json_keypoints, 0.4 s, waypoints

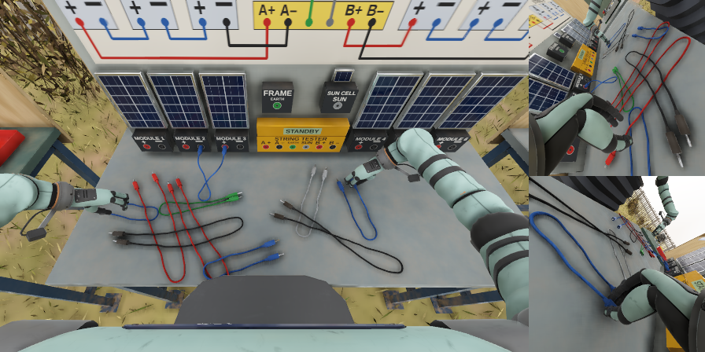R 465 -300 24, 11 6 -99, -22 98 3, 8, tips 12 28 105, 18 49 106, 4 49 105. L 341 409 89, 13 5 -99, -43 90 0, 26, tips 13 -20 105, 18 -58 105, 3 -58 105. Base. Head 0 54. Camera 73 1 631, 57 0 -82, 0 -100 0
{"right": {"points": [451.5, -306.2, 143.2, 468.2, -313.4, 23.7, 462.0, -285.7, 24.6], "thumb": [12.4, 28.1, 104.6], "index": [18.0, 48.6, 105.7], "middle": [3.8, 49.5, 105.0]}, "left": {"points": [325.8, 402.6, 207.9, 331.1, 429.8, 88.9, 350.9, 388.5, 89.1], "thumb": [12.6, -20.0, 104.6], "index": [17.8, -58.4, 105.4], "middle": [3.2, -58.3, 104.9]}, "base": [0.0, 0.0, 0.000], "head": [-0.001, 0.944]}

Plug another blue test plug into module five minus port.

{"right": {"points": [440.1, -301.7, 209.3, 455.8, -305.5, 90.0, 452.3, -285.8, 90.6], "thumb": [14.5, 48.9, 96.7], "index": [16.7, 35.4, 99.9], "middle": [4.0, 42.4, 102.0]}, "left": {"points": [325.5, 402.5, 208.0, 330.8, 429.7, 89.0, 350.6, 388.4, 89.3], "thumb": [12.8, -20.1, 104.6], "index": [17.7, -58.6, 105.4], "middle": [3.2, -58.2, 105.0]}, "base": [0.2, 0.0, 0.000]}
